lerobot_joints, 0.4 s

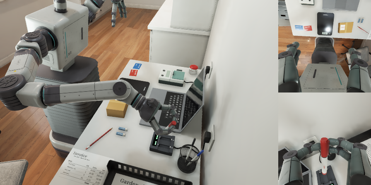R joints 93 67 -79 87 -138 38 -24, 801 -461 1013, 91 -15 -39, -27 -93 -27, 13, tips 0 -16 128, 12 14 129, -12 13 130. L joints 150 23 -103 91 -46 97 -25, 414 12 1216, 0 0 -100, 0 -100 0, 126, tips 0 75 145, 12 -74 147, -12 -74 147. Torso joints 189. Camera 796 -931 1545, -21 74 -64, 96 27 0
{"right_j1.pos": 93.5, "right_j2.pos": 67.5, "right_j3.pos": -78.7, "right_j4.pos": 86.7, "right_j5.pos": -138.0, "right_j6.pos": 38.2, "right_j7.pos": -23.5, "right_grip.pos": 10, "right_thumb_x.pos": 0.0, "right_thumb_y.pos": -15.9, "right_thumb_z.pos": 127.9, "right_index_x.pos": 11.5, "right_index_y.pos": 14.5, "right_index_z.pos": 129.0, "right_middle_x.pos": -11.5, "right_middle_y.pos": 13.3, "right_middle_z.pos": 129.8, "left_j1.pos": 150.2, "left_j2.pos": 23.4, "left_j3.pos": -103.4, "left_j4.pos": 91.3, "left_j5.pos": -45.8, "left_j6.pos": 97.0, "left_j7.pos": -24.7, "left_grip.pos": 100, "left_thumb_x.pos": 0.0, "left_thumb_y.pos": 75.1, "left_thumb_z.pos": 145.4, "left_index_x.pos": 11.5, "left_index_y.pos": -74.0, "left_index_z.pos": 146.6, "left_middle_x.pos": -11.5, "left_middle_y.pos": -74.0, "left_middle_z.pos": 146.6, "t1.pos": 188.9}

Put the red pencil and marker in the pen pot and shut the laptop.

{"right_j1.pos": 92.5, "right_j2.pos": 66.7, "right_j3.pos": -80.0, "right_j4.pos": 81.1, "right_j5.pos": -142.1, "right_j6.pos": 19.7, "right_j7.pos": -32.3, "right_grip.pos": 0, "right_thumb_x.pos": 0.0, "right_thumb_y.pos": -11.0, "right_thumb_z.pos": 125.6, "right_index_x.pos": 11.5, "right_index_y.pos": 10.1, "right_index_z.pos": 127.3, "right_middle_x.pos": -11.5, "right_middle_y.pos": 7.7, "right_middle_z.pos": 127.3, "left_j1.pos": 150.2, "left_j2.pos": 23.4, "left_j3.pos": -103.4, "left_j4.pos": 91.3, "left_j5.pos": -45.8, "left_j6.pos": 97.0, "left_j7.pos": -24.7, "left_grip.pos": 100, "left_thumb_x.pos": 0.0, "left_thumb_y.pos": 75.1, "left_thumb_z.pos": 145.4, "left_index_x.pos": 11.5, "left_index_y.pos": -74.0, "left_index_z.pos": 146.6, "left_middle_x.pos": -11.5, "left_middle_y.pos": -74.0, "left_middle_z.pos": 146.6, "t1.pos": 188.9}
